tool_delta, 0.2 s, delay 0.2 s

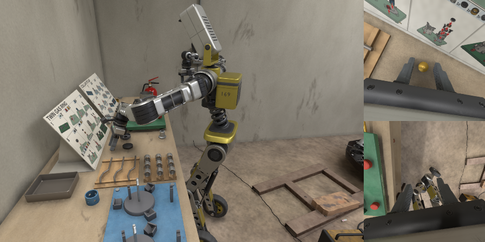R 36 366 1523, 0 100 0, 87 0 49, 53. L -357 546 932, -37 91 -17, -41 0 91, 42. Base. Camera 571, 0 40 92, 100 -1 0

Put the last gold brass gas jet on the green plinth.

R500500500 L497500506500500500500 B500500500
